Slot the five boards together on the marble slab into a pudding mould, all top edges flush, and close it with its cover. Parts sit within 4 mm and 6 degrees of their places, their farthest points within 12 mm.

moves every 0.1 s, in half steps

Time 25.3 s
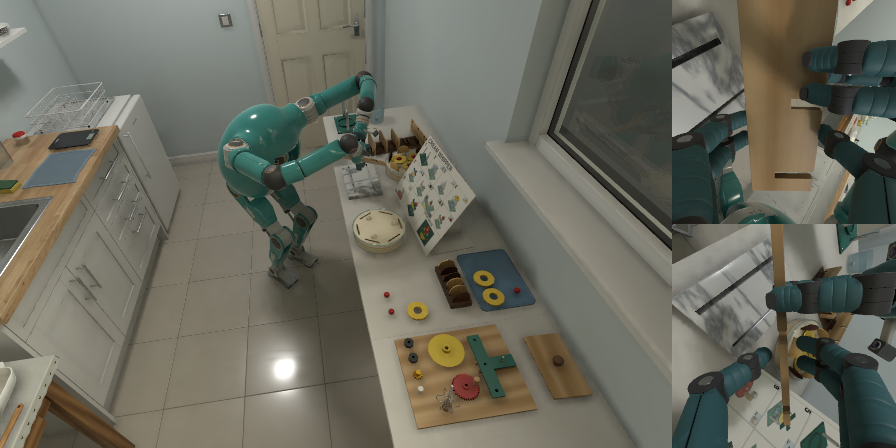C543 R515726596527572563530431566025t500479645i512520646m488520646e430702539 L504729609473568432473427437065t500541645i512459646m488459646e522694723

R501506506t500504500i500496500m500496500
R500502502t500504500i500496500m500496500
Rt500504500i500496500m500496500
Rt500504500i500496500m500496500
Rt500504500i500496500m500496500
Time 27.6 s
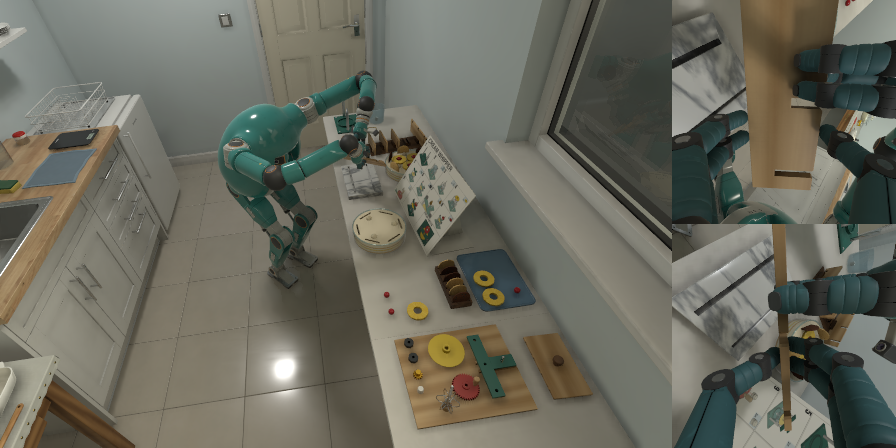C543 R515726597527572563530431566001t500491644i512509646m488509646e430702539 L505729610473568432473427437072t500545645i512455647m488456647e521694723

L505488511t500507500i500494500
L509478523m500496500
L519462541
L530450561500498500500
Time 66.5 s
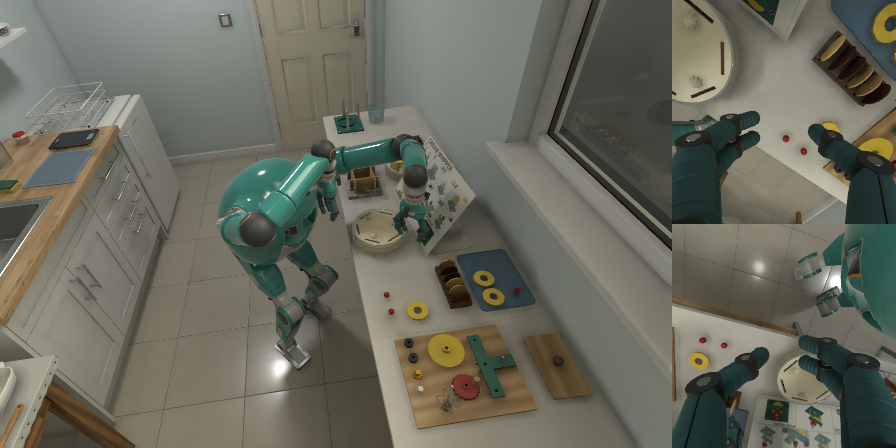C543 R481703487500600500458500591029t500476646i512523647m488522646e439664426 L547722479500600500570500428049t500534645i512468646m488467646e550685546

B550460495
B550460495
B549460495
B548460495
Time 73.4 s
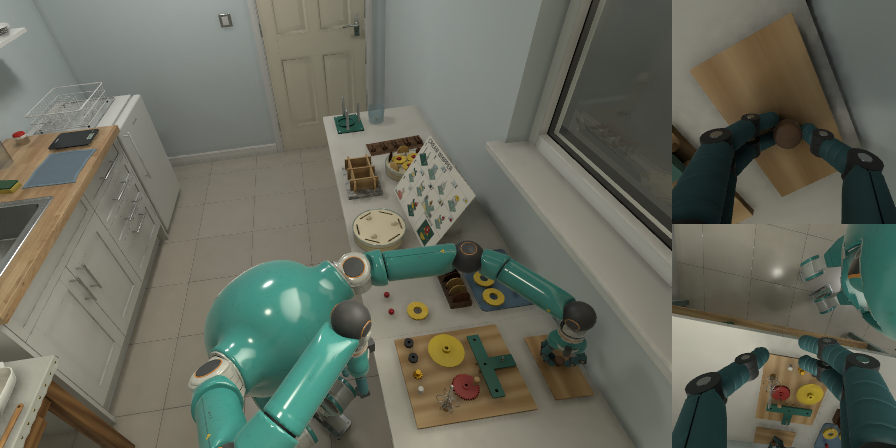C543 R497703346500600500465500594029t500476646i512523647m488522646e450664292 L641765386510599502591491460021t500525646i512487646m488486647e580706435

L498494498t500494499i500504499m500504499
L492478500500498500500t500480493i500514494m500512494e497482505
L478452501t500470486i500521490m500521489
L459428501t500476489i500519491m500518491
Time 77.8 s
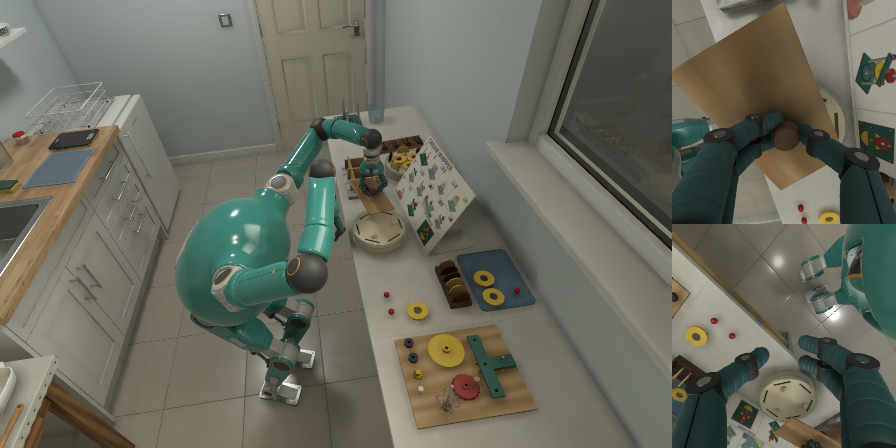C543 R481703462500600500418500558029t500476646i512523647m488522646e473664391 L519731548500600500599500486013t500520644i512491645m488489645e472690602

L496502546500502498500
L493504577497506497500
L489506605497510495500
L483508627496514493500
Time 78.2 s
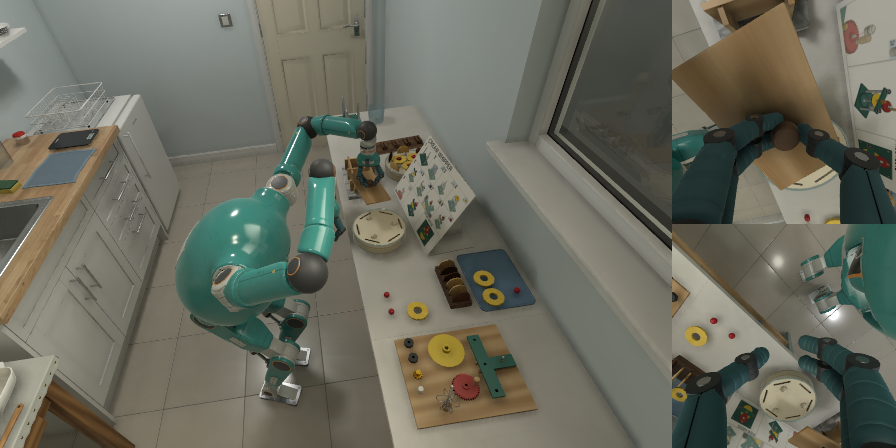C543 R481703462500600500418500558029t500476646i512523647m488522646e473664391 L517732567503600498598496481013t500520644i512491645m488489645e458690608

L482508639494516491500e389502525
L481506644493518489500e399508516
L481508644495520487500e414510509
L481514644495518489500e433510505
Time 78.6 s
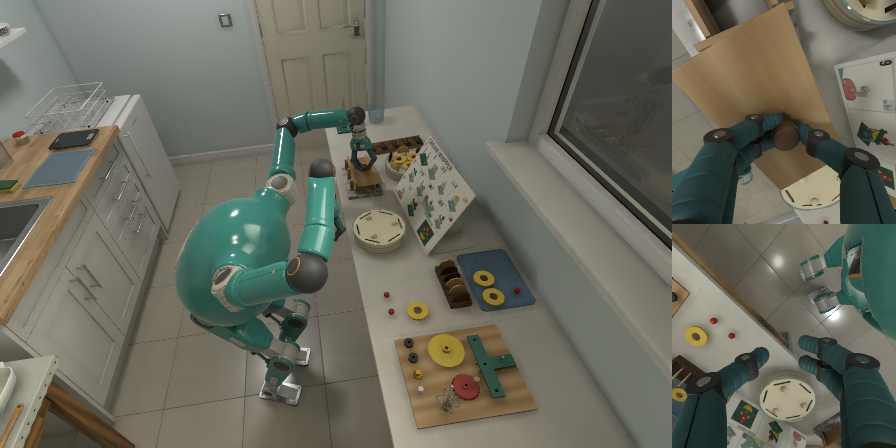C543 R481703462500600500418500558029t500476646i512523647m488522646e473664391 L513735598511599491594486469013t500520644i512491645m488489645e436692612

L481518637496516491500e455510502
L485524618498514492500e476508501
L489530590501510494500e486508501
L494532555
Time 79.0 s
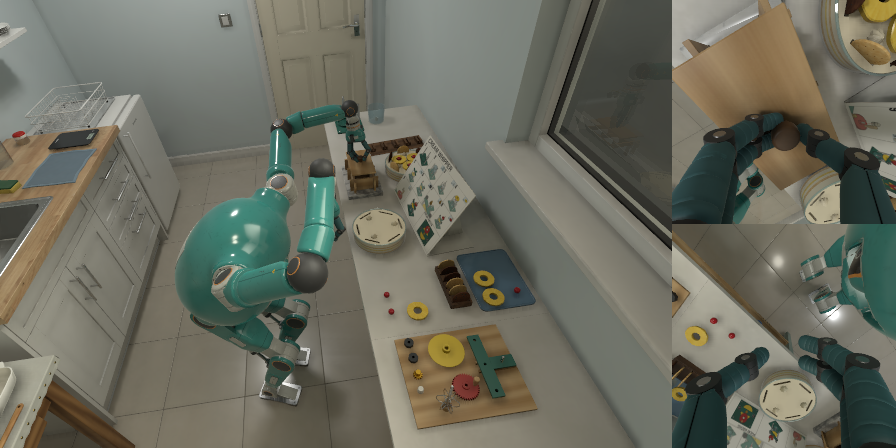C543 R481703462500600500418500558029t500476646i512523647m488522646e473664391 L510740620516598488590481462013t500520644i512491645m488489645e430694612

L497528523
L499516504500502500500
hold
L502500500
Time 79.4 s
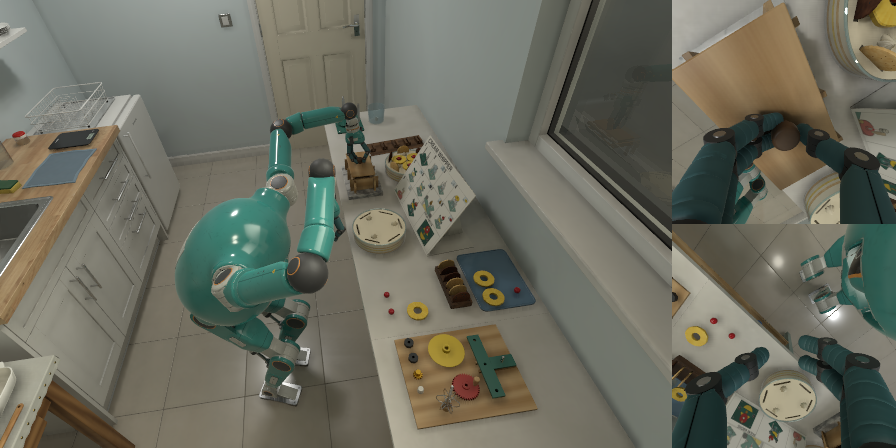C543 R481703462500600500418500558029t500476646i512523647m488522646e473664391 L510744623516598487590480461013t500520644i512491645m488489645e429694612

hold
hold
L501500496
L505504493500498498500
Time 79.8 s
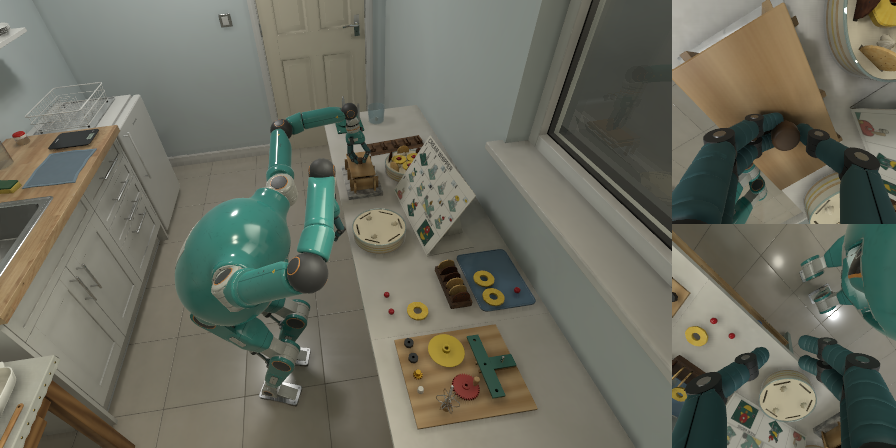C543 R481703462500600500418500558029t500476646i512523647m488522646e473664391 L510744623516598488590480461013t500520644i512491645m488489645e429694612

L505506495
L502508498
L500508498
L500508500
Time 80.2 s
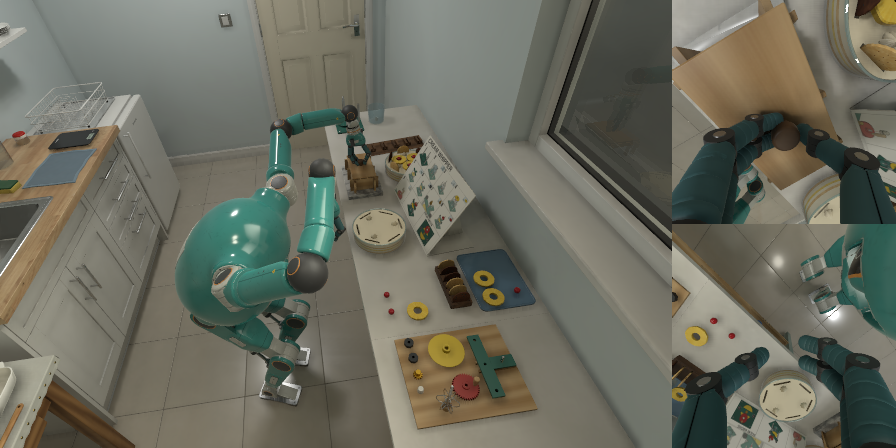C543 R481703462500600500418500558029t500476646i512523647m488522646e473664391 L511746622517598488590479462013t500520644i512491645m488489645e429694612

L500508500
L500508500
L500508500
L500508500
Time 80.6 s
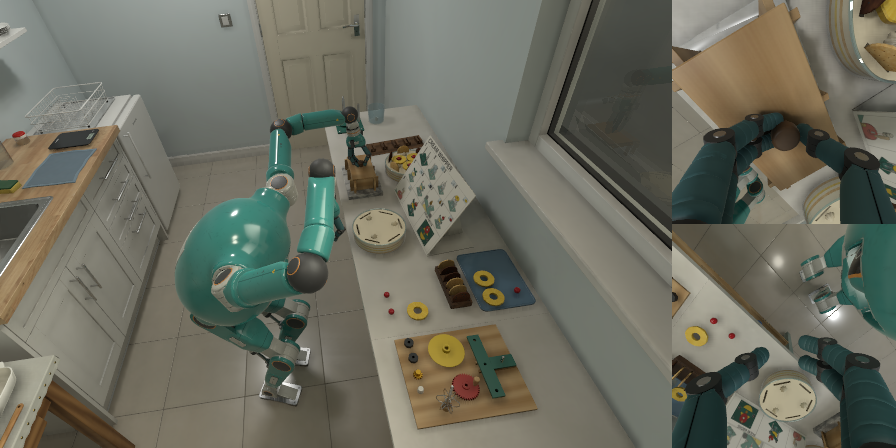C543 R481703462500600500418500558029t500476646i512523647m488522646e473664391 L511748622517598488590479462013t500520644i512491645m488489645e429694612

L500508500
L500510500t500471484i500517492m500524488
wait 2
Lt500485494i500509497m500512495
L500508500t500500501i500501500m500501500
L500506500t500501500i500498500m500499500
L500504500t500502500i500497500m500497500
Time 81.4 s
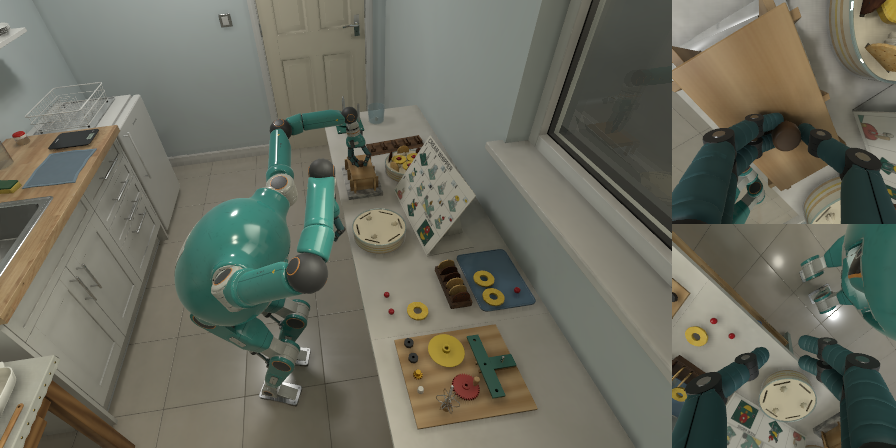C543 R481703462500600500418500558029t500476646i512523647m488522646e473664391 L511748622517598488590479462015t500522645i512491644m488490644e429694612

L502502500500500502500t500503500i500495501m500495501
L502498500503500503500t500508500i500485502m500485502
L500498500503500505500t500517500i500471502m500473502
L500498500504500507500t500522500i500464501m500462500
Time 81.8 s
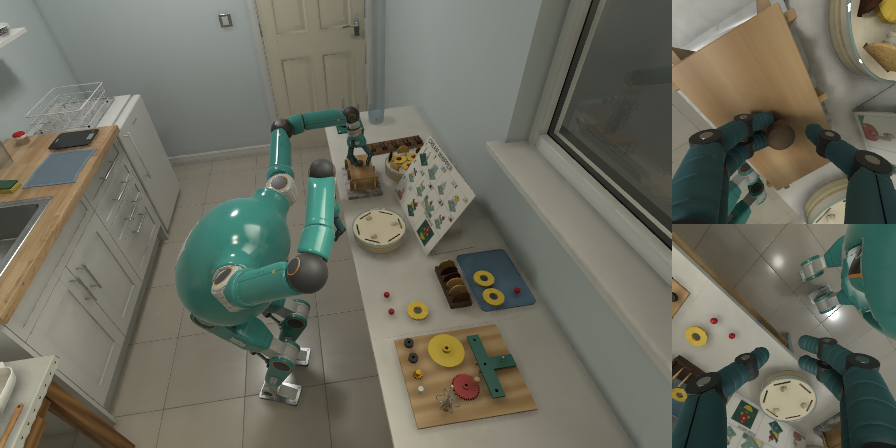C543 R481703462500600500418500558029t500476646i512523647m488522646e473664391 L511747622515598489590482461042t500535645i512476645m488476645e430694612

L498498500506500507500t500515500i500461499m500462499
L498498500506500507500t500505500i500467497m500469497
L498484500503500505500i500476497m500479497
L500462500501500504500t500499500i500490499m500496500
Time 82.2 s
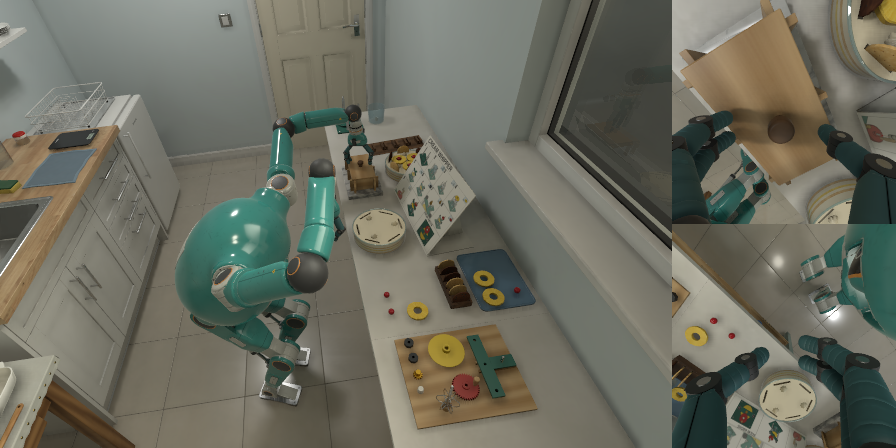C543 R481703462500600500418500558029t500476646i512523647m488522646e473664391 L511744622511599493591487461087t500544645i512440643m488440643e432692612

L494440493503500503500i500510503m500511503e508500500
L485426481505500505500i500517503m500516503
L462428457506500509500i500516502
L441440435507500513500i500509501m500507501
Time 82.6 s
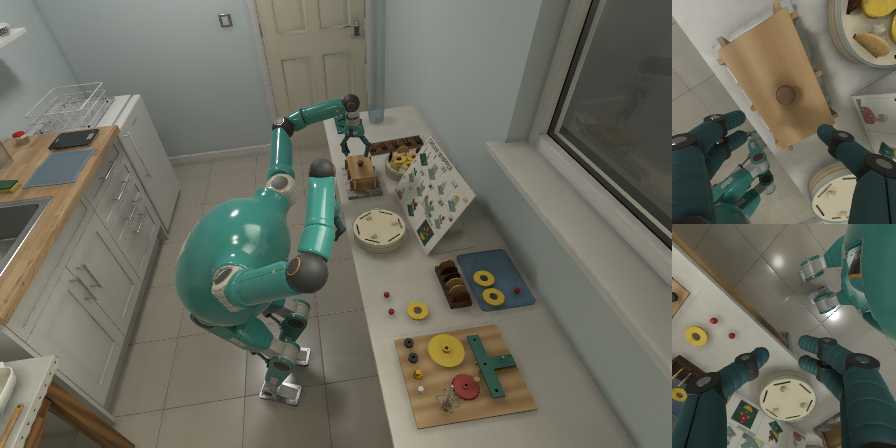C543 R481703462500600500418500558029t500476646i512523647m488522646e473664391 L507731618507600496591492460073t500543645i512453646m488454646e432691611

L433456429507500511500
L438470434506500507500
L454482449503500505500e468488493
L470490466e480488494
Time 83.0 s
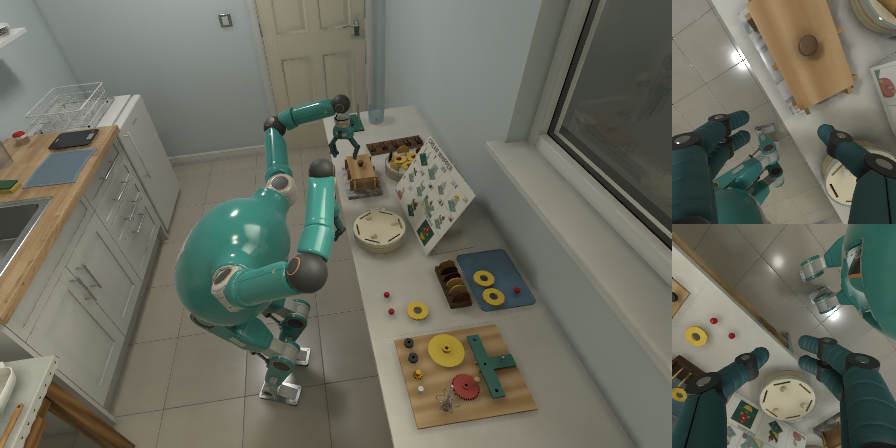C543 R481703462500600500418500558029t500476646i512523647m488522646e473664391 L493723603501600501592500460070t500544645i512457646m488457647e424689610

L484496483
hold
L500500500
hold
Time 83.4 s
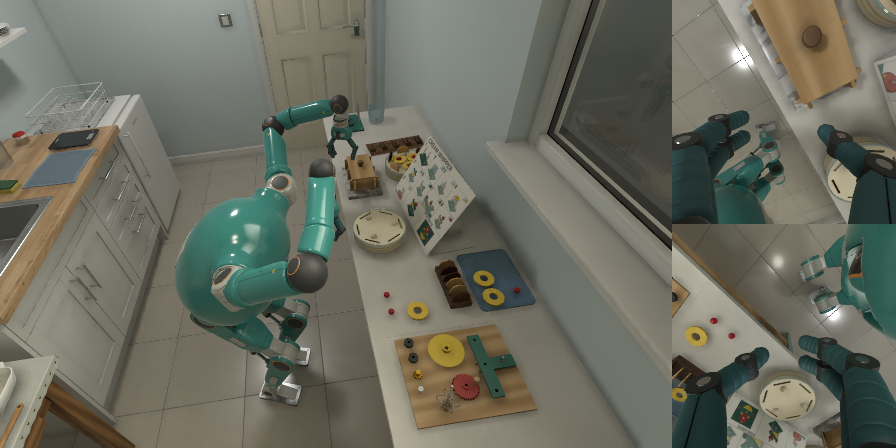C543 R481703462500600500418500558029t500476646i512523647m488522646e473664391 L492723602500600501592500460070t500544645i512457646m488457647e422688610

hold
hold
L502500500
hold
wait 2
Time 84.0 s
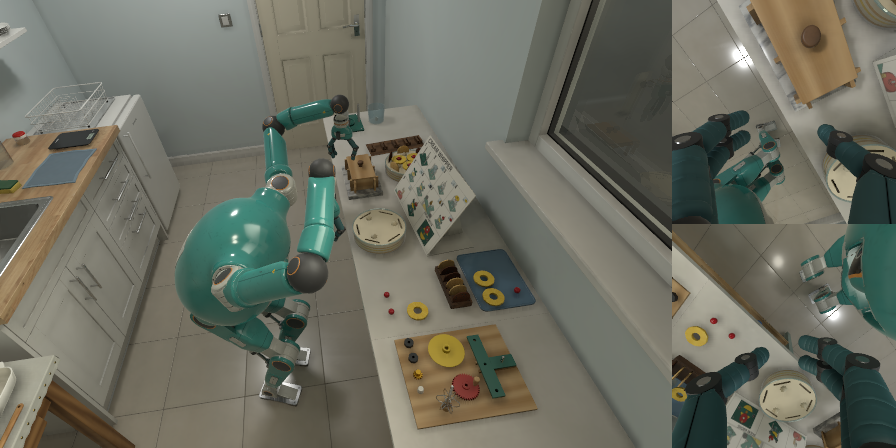C543 R481703462500600500418500558029t500476646i512523647m488522646e473664391 L492723602500600501592500460070t500544645i512457646m488457647e422688610

hold
hold
hold
hold
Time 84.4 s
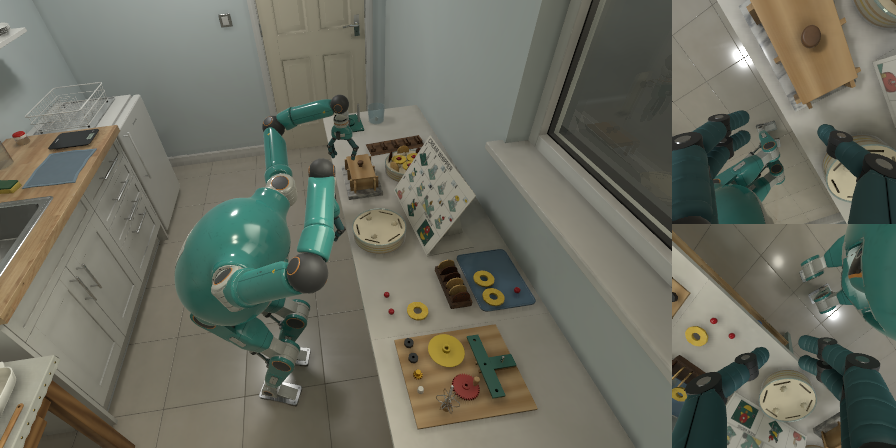C543 R481703462500600500418500558029t500476646i512523647m488522646e473664391 L492723602500600501592500460070t500544645i512457646m488457647e422688610

hold
hold
hold
hold
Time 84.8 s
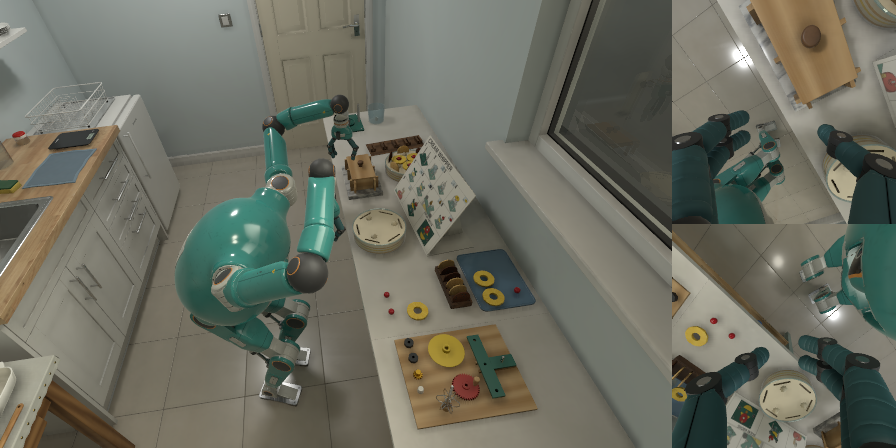C543 R481703462500600500418500558029t500476646i512523647m488522646e473664391 L492723602500600501592500460070t500544645i512457646m488457647e422688610

done
